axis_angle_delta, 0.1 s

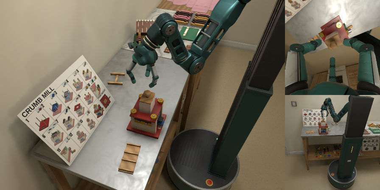R 352 326 1131, 1 6 -100, -83 -55 -5, 68, tips 0 -43 152, 36 21 152, -37 21 152. Base. Camera 89 965 1700, 28 -67 -69, -92 -39 0

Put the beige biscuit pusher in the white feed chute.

position: 1.9 -0.2 0.7; rotation: -0.51 0.52 -0.68 0.1; gripper: 6.8; thumb: 0.0 0.0 0.0; index: 0.0 0.0 0.0; middle: -0.1 0.0 0.0
base: 0.0 0.0 0.0
